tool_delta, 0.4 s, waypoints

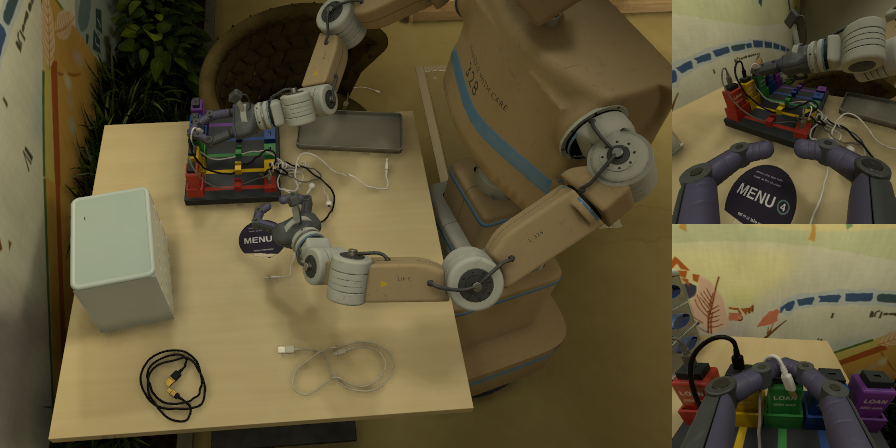R -296 1013 950, -97 23 -7, -7 -1 100, 0, tips 0 -8 144, 0 1 145. L -113 1019 766, -46 31 83, 87 0 49, 18, tips 0 17 130, 0 -17 131. Base. Camera 1124, 1 82 57, 100 -1 0

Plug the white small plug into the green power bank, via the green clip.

R485500502500499499500t500534475i500455455 L500500500500500500501t500500500i500499500 B500500500
